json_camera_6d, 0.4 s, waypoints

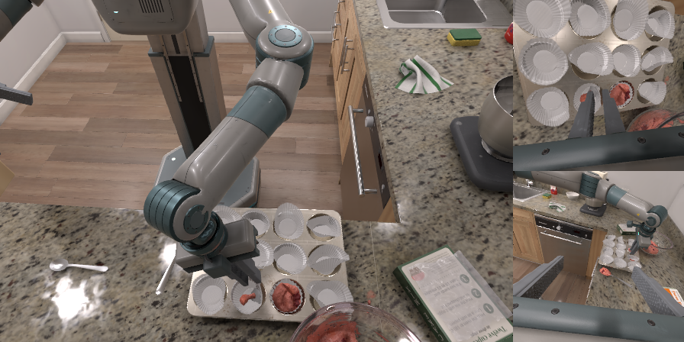R -441 -87 564, 92 21 33, 6 77 -64, 128. L -13 206 618, 36 59 72, 93 -29 -23, 15. Camera 693, -5 -60 -80
{"right": {"position": [-0.441, -0.087, 0.564], "rotation": [0.391, -0.606, -0.693, 0.055, 0.766, -0.640], "gripper": 0.128}, "left": {"position": [-0.013, 0.206, 0.618], "rotation": [-0.074, -0.753, 0.654, 0.929, -0.290, -0.230], "gripper": 0.015}}

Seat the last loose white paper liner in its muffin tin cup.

{"right": {"position": [-0.442, -0.086, 0.564], "rotation": [0.391, -0.607, -0.692, 0.055, 0.766, -0.641], "gripper": 0.128}, "left": {"position": [-0.041, 0.148, 0.637], "rotation": [-0.049, -0.617, 0.786, 0.963, -0.239, -0.127], "gripper": 0.015}}
